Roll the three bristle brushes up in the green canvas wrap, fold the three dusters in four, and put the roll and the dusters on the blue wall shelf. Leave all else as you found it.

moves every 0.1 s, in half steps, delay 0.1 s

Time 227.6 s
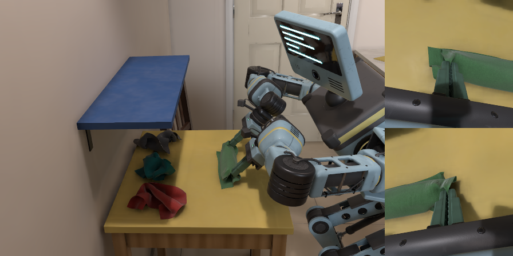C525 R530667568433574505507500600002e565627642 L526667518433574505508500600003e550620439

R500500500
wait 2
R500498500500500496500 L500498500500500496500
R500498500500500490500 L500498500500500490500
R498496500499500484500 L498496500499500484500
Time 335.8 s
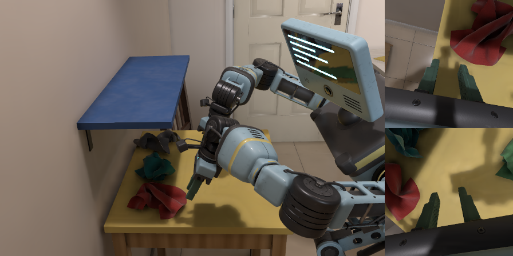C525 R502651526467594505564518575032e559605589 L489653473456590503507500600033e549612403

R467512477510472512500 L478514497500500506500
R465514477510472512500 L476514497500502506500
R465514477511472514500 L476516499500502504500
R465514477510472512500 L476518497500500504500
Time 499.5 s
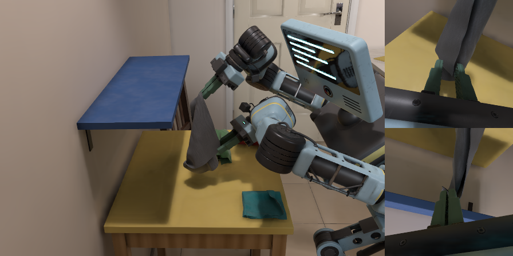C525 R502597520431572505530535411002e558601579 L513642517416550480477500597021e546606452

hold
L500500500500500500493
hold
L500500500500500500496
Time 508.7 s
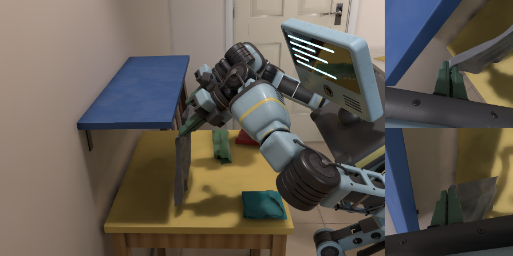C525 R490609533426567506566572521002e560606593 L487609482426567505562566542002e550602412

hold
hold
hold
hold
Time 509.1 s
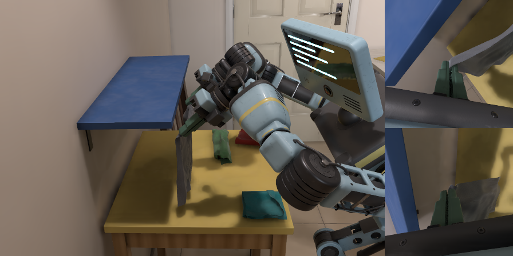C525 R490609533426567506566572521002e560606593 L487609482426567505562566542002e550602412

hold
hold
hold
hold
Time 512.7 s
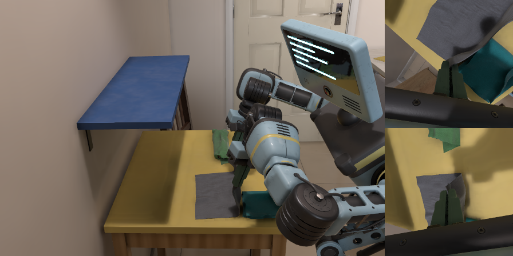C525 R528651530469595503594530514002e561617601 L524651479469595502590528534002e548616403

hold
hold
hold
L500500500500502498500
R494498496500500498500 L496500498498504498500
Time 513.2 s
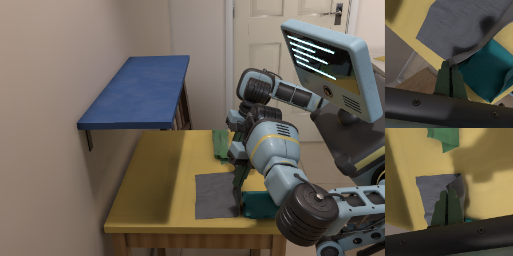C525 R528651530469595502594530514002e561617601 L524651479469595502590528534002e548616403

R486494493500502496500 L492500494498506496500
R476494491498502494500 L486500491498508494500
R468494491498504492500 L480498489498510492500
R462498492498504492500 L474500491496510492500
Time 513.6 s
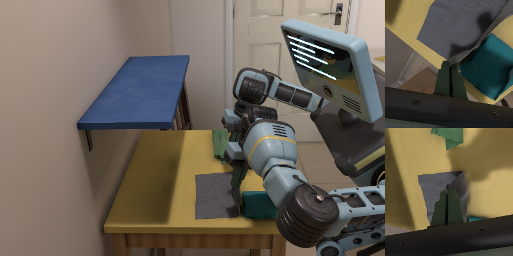C525 R524649528472596502595527512002e560617599 L522650478472596502592526529002e548617403

R458502494500502492500 L470504493496510492500
R456510498500502494500 L464510497498506494500
R456516500500500494500 L458514500500502494500
R458520500500500496500 L458518500500500496500
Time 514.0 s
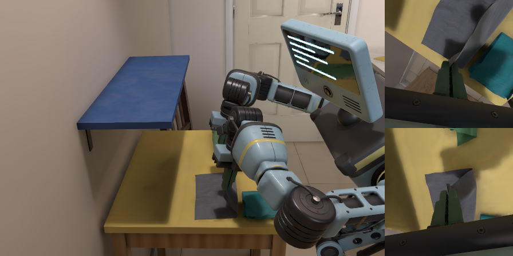C525 R515651527478598502597522510002e557618594 L515652476478597502595521524002e548618404

R460524500500500496500 L460522500500500496500
R462528500500500496500 L464528499500500496500
R464532499500500496500 L468532499500500496500
R470536499500500496500 L470534499500500496500
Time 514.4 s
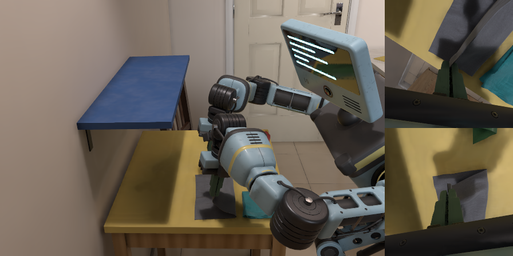C525 R506656527481598502598518510002e555621591 L506657476481598502596518523002e546622406

R474538499498500496500 L474534499500500496500e494510510
R476540499498500494500 L478538499500500494500
R478542499500500494500 L480540499500500494500
R484540501500500494500 L484538501500500494500
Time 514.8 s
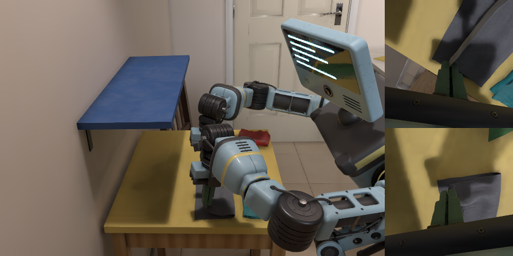C525 R501664527485599501598514510002e554625588 L501665476485599501596514523002e545625408

R490534500500500494500 L488530500500500494500
R494524500500500496500 L494522500
R496516498500500496500 L496514500500500498500
R498508500 L498508500498500498500
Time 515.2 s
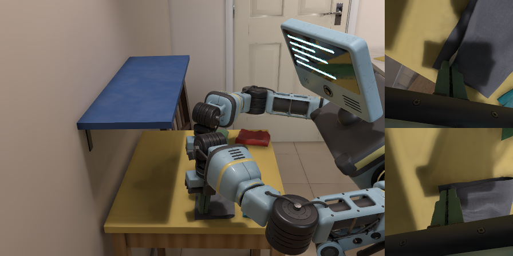C525 R499671527489599501599511510002e552628586 L499671476489599501597511524002e544628410

hold
hold
hold
R498500500500500502510 L498500498502500500510
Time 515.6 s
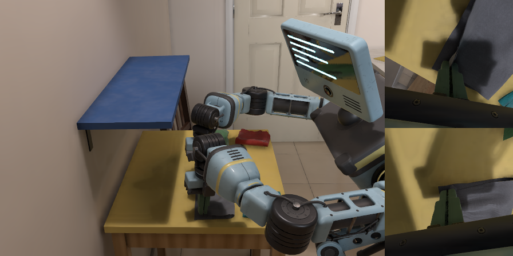C525 R498671527490599501599510510002e552629586 L499671476489599500597510523002e543629411

R494502500500500504514 L494502496502500502514
R490502498500500506500 L490502496500500504500
R488502498500500508500 L486502497500500506500
R488502500500500508500 L486502497500500506500
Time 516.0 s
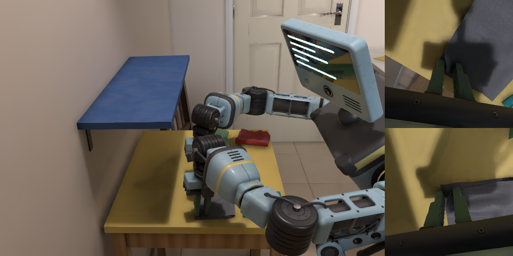C525 R497672527485599501598514510016e552629586 L497672476487599501596513523016e543629410

R488500502500500506500 L486500495500500504500
R488500502500500504500 L486500495500500504500
R488500502502500504503 L486500495500500504503
R492500502 L488500496
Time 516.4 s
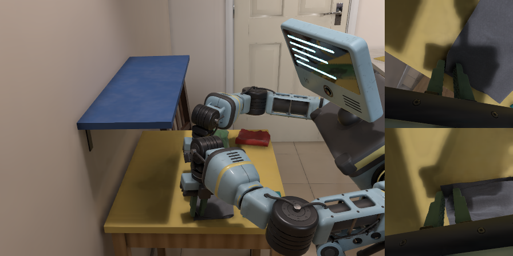C525 R494672527482598501598518510016e552629586 L494672475484599501596515523016e544629410

R494498502500500502500 L492498498500500502500
R496500502 L496498500500500502497
hold
hold
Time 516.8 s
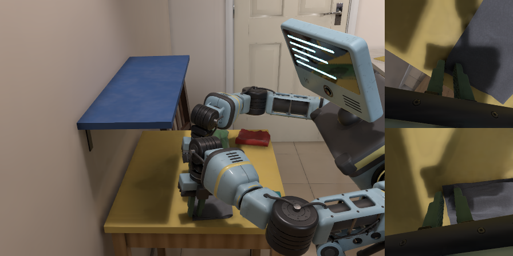C525 R493672528481598502598519510019e552629586 L492672474483598501596517524016e544629410

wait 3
R498488502500498504500 L498488498502494502504
R498476504502492508504 L496476496504488504507
R498464506504486512500 L496466496504482506500e506480492
R500458510506482512500 L498468496504478506500
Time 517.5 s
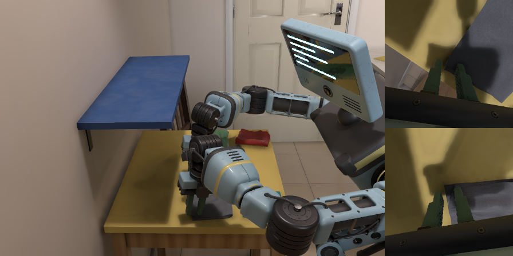C525 R493669528478598502597521513023e553628587 L492669474481598502594518528023e544628409

R509454518506476506500 L502472496504472502500
R519456525506472500503 L508478496506468496500
R529460531508470498500 L512482498506466494500
R537462537508470498500 L514486497506466496503
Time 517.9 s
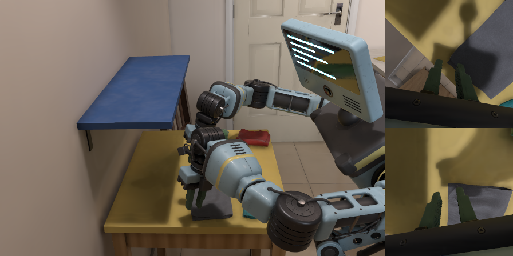C525 R496659533473596502591525533026e556622593 L493663473480598501585516550023e544625409

R544464540508470498500 L516488497506466496500
R548468542508470498504 L518490497506466494500
R550472544510470498500e530482549 L518494497506466494500e504494494
R550474544510470498500 L518496499506466496503e504492494
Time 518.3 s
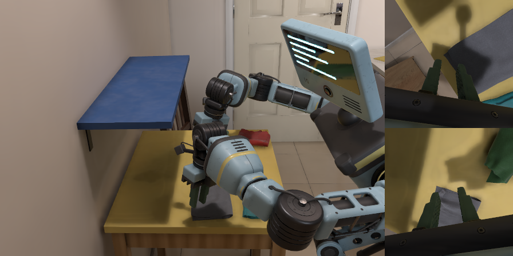C525 R504653540474597501583521551030e560620601 L496660472484599500573512568026e544624409

R550476544508470496500 L516498497506466494500
R548478544506468494500 L514500497506466494500
R550482546506468494500 L512502498504466494500
R552482546508470494504 L514500497502466492500
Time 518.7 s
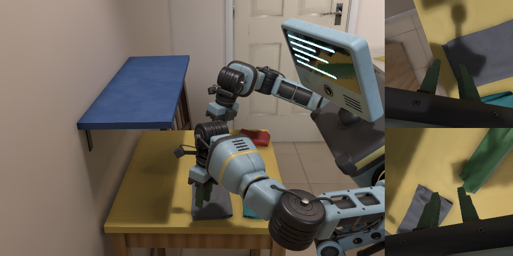C525 R514647549477597501570516570030e567618611 L499660472487599501553506584029e545624407

R554482548508470494500 L514500499502466492500
R556484550506470492500 L514502499502466494503
R560486552506470492500 L514504499502466494500
R560488552506470494500 L514504499504466494500
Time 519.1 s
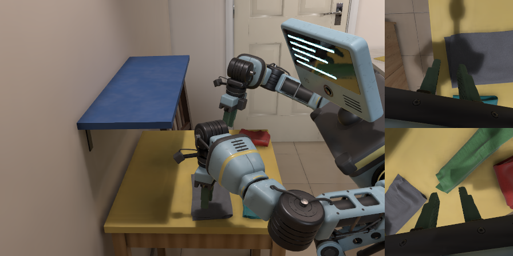C525 R528643561482598500550509586034e577618622 L502660472493600499527503596032e545624408

R554490546506474494500 L512504500504470494500e502496496
R548494540506478494503 L510504498502474494500
R535496529504484496500 L506502498502482496500
R523498519502488498500 L504502500500488498500
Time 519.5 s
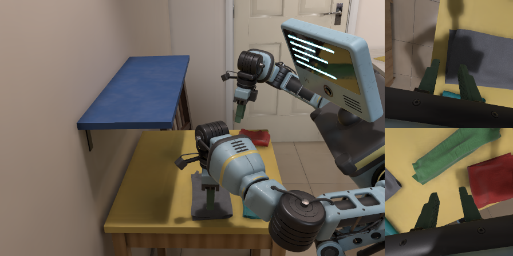C525 R539641570485599501533504594037e585620629 L505661471498600500506500600032e545624407

R512500510 L502502500500494498500
R504500504
L500500500
hold
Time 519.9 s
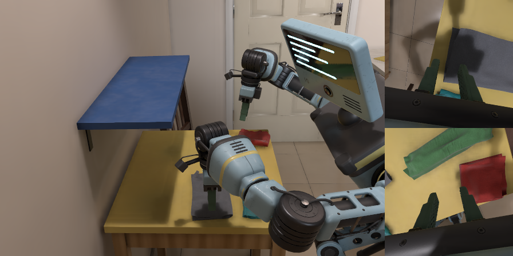C525 R541641572486599501529503595037e587620630 L505661471499600500502500600032e545624407

hold
L500510504
L502524506
L502540506500500498500
L500546504
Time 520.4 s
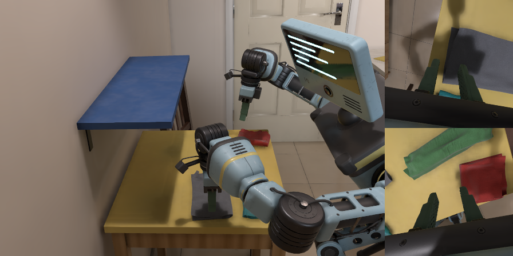C525 R541641572486599501530503595037e587620630 L506664472499600500502500600032e545627407

L500540502500500498500
L500526502
L500514500
hold
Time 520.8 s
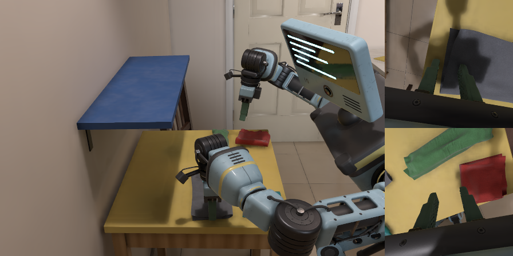C525 R541641572486599501530503595037e587620630 L506672473500600500502500600032e544630407

hold
hold
L500502502504500500500
L500508502508500500500
L500512502510500500500
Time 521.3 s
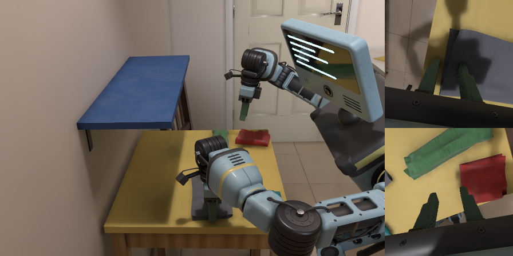C525 R541641572486599501530503595037e587620630 L506672473500600502502498600032e545631406

L500510502
L500508502
hold
L500508502500500500496
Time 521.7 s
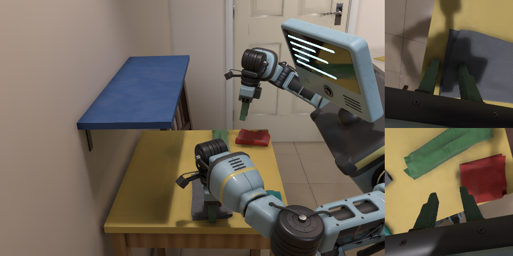C525 R541641572486599501530503595037e587620630 L506673473500600506502495600032e545632405

L500508504
L500506506500500500495
L500506508
L500506506500500500494
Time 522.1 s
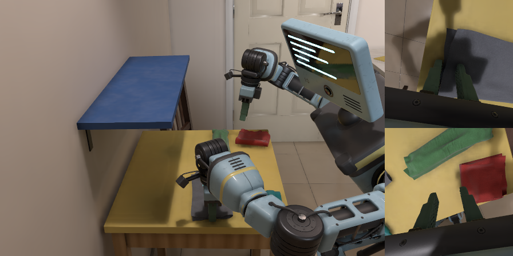C525 R541641572486599501530503595037e587620630 L506673474500600506502494600024e545632406

L500506506
L500506506500500500495
L500506506
L500506506498500498496
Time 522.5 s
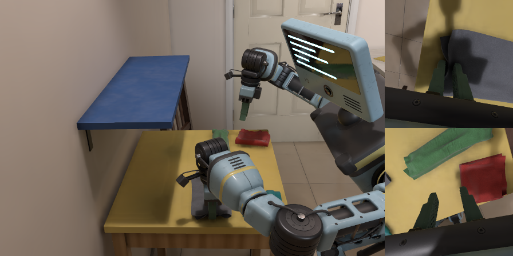C525 R541641572486599501530503595037e587620630 L506673475500600506502494600013e545632406

L500506506
L500506506500500500497
L500506506
L500508506500500500497
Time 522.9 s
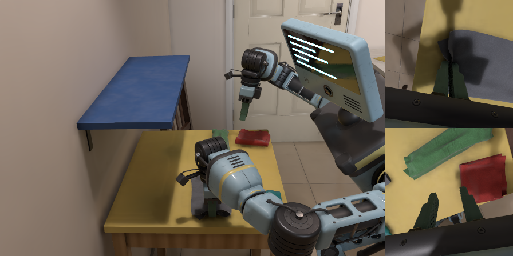C525 R541641572486599501530503595037e587620630 L506673476500600506502494600004e544632407

L500506506
hold
L500506502500500500504
hold
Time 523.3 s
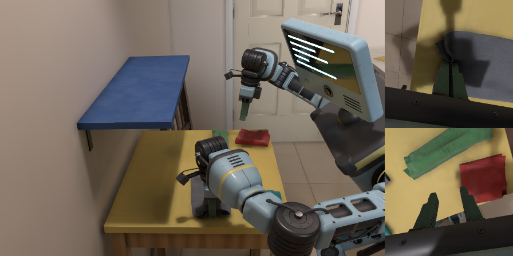C525 R541641572486599501530503595037e587620630 L506673477500600506502494600003e544632408

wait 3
L500494502
L498486506502500502500
L498472510504498504500
L500460512506498504500
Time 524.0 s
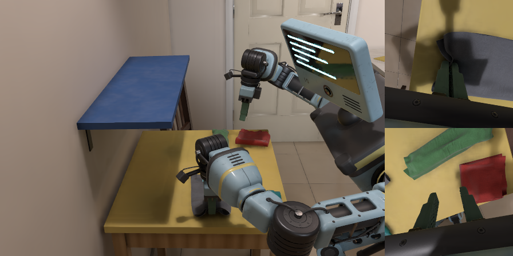C525 R541641572486599501530503595037e587620630 L506670478499600507502493600003e544631408

L501450520506498506500
L499448528506500508500
L499452534506500508500
L500458538508500506500
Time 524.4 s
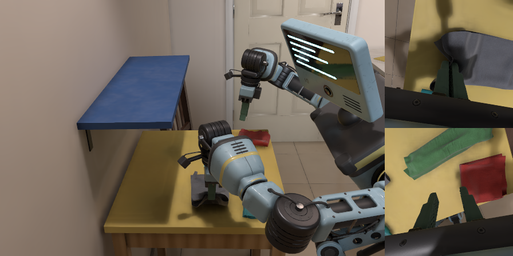C525 R541641572486599501530503595037e587620630 L506660483494599512501488599003e543626411

L500460544506500504500
L500464548504500502500e494472538
L500476554502500502500
L500484556502500502500
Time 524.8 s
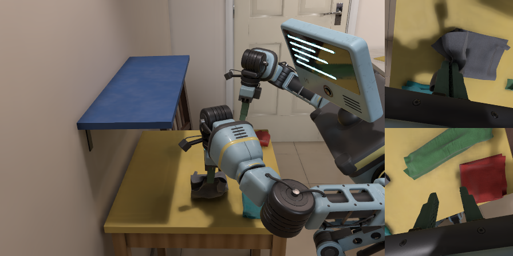C525 R541641572486599501530503595037e586620630 L505652493492598515502485599003e542621419

L500492556
L498496558
L498504558
L500512556
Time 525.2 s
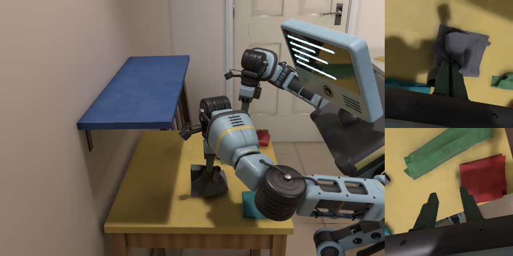C525 R541641572486599501530503595037e586620630 L505651504492598516502484599003e541620427

L500520552
L498526550
L498534548
L500542544500500498500e500512538
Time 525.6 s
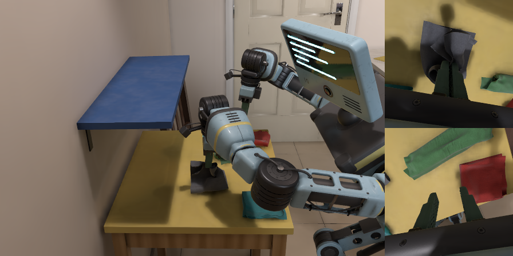C525 R541641572486599501530503595037e586620630 L505656515492598516502484599003e540622437

L499546536500500496500
L499546530
L499544524500500498500
L501540516500500498500
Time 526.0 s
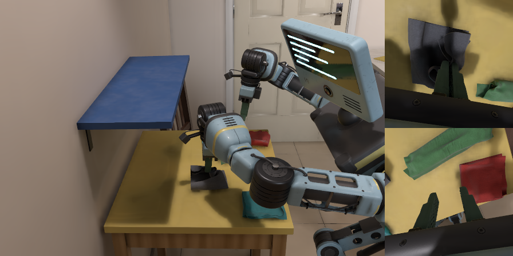C525 R541641572486599501530503595037e587620630 L505666523494599515501485599003e540625445

L500528510
L500520506
L500510504
hold
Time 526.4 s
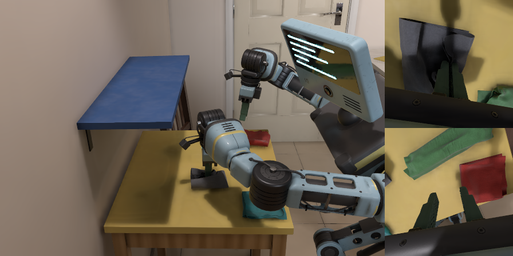C525 R541641572486599501530503595037e587620630 L505671525494599515501485599003e540629447

hold
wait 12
L500492496
L500482490
L499470484498500502500
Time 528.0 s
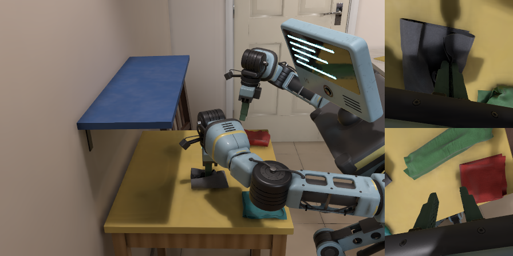C525 R541641572486599501530503595037e587620630 L505670524494599515501485599003e540629447

L499464478496500502500
L501460472496500502500
L501458466494500502500
L500456462492500502500e503468480
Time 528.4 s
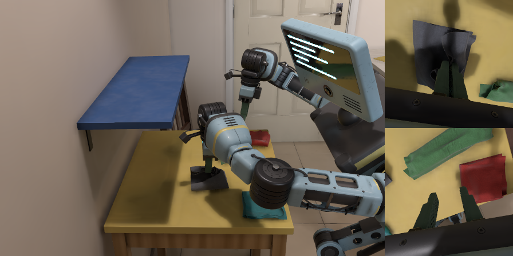C525 R541641572486599501530503595037e587620630 L505662519493599513501487599003e540625444

L500458458492500502500e503466478
L500464454492498502500
L498472450492498502500
L500482448492500500500
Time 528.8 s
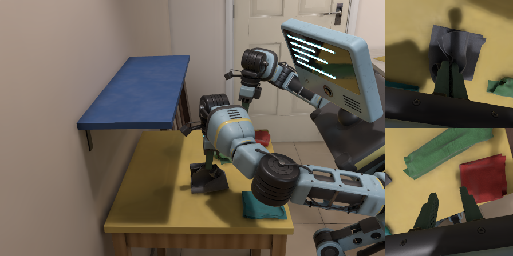C525 R541641572486599501530503595037e587620630 L505654510491599507501493600003e541619439

L500490444492500500500
L500496444492500500500
L502500444492500500500
L502508452492500498500
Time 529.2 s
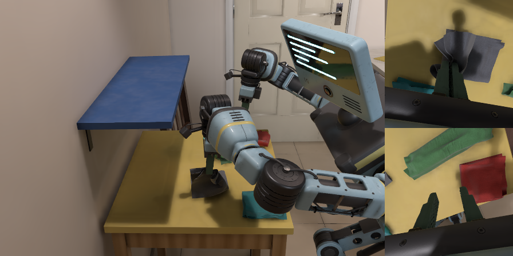C525 R541641572486599501530503595037e587620630 L505652497490599501501499600003e541618428

L500514462494500498500e503498474
L499516472496500498500e503494480
L499510482496500498500e504492488
L500506490
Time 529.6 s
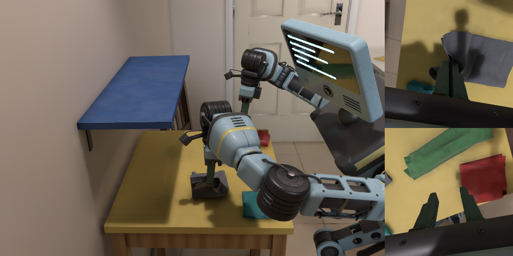C525 R541641572486599501530503595037e587620630 L505655491491600498501503600003e542618424

L500502498
hold
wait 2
L500500502
L500500508
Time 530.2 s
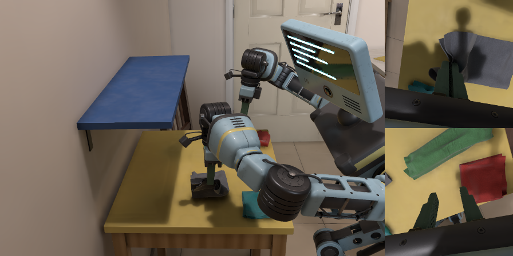C525 R541641572486599501530503595037e586620630 L505655490491600497501503600003e542618424

L501498516498498500500
L501498526494498502500
L499500534492500502500
L500502542494500500500
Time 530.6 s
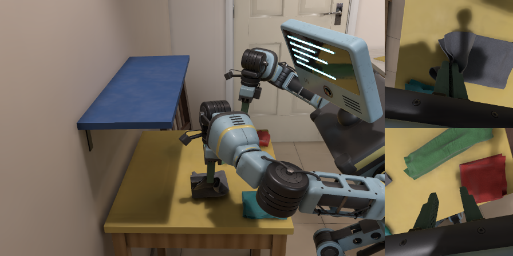C525 R541641572486599501530503595037e586620630 L505655494491599494500506600003e541617430

L500504546
L500510546
L500516544
L498524542
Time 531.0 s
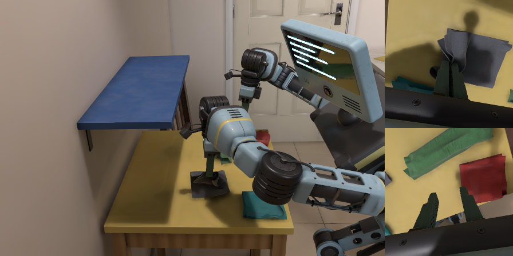C525 R541641572486599501530503595037e586620630 L505656502491599492500508600003e541617438

L498530538502500498500e501508532
L499536534
L499536530504500498500
L499536524506502500500
